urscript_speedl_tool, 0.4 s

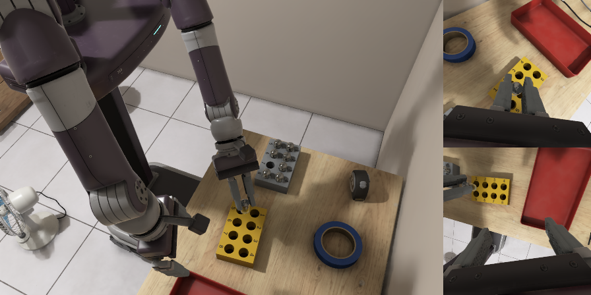R -121 660 282, 23 97 10, 0 10 -99, 94. L 2 764 425, 19 74 -64, -96 0 -28, 21. Camera 1697, -5 79 61, 100 7 0

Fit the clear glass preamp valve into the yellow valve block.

speedl(in_tool([0.000, 0.000, 0.000, 0.00, 0.00, 0.00]), a=5) # right
rq_move(0) # right
speedl(in_tool([0.045, 0.018, 0.108, 0.01, 0.00, -0.04]), a=5) # left
rq_move(221) # left
